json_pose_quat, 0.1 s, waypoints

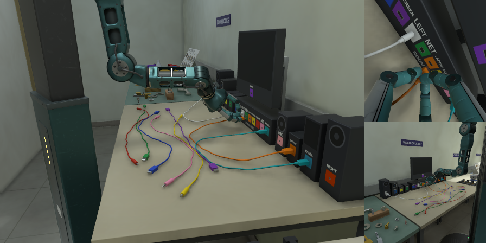R 481 -190 909, 70 -40 -59, -18 -90 40, 7, tips 0 -16 152, -2 -1 144, -15 9 152. Base. Camera -306 -849 1210, 58 75 -30, 79 -62 -3
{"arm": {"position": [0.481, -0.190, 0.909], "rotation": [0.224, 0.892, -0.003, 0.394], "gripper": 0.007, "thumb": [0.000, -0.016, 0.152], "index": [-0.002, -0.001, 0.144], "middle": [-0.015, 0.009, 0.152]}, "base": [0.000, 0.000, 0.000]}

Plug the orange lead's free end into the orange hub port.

{"arm": {"position": [0.492, -0.197, 0.908], "gripper": 0.000, "thumb": [0.000, -0.002, 0.145], "index": [-0.001, -0.002, 0.144], "middle": [0.004, -0.002, 0.142]}, "base": [0.000, 0.000, 0.001]}
